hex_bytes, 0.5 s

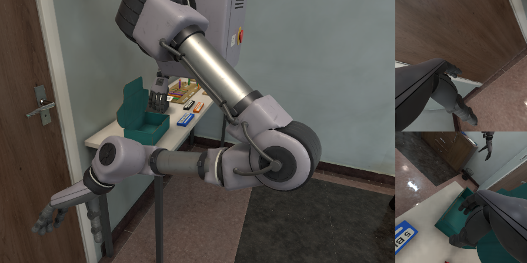R -145 507 1253, -2 100 4, -15 3 -99, 63, tips 15 8 125, 24 86 125, 5 86 125, -14 86 122, -36 86 109. L -248 489 440, -7 94 -32, 96 -2 -28, 96, tips 15 12 123, 26 -105 124, 5 -106 125, -16 -106 122, -40 -102 103. Base. Camera 624, 2 45 89, 100 -5 0

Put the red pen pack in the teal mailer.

80380A7F380080080056580080080080080080080080080080080080080080080080080080080080080000080080080080080080080080080080080080080080080080E7F37FE
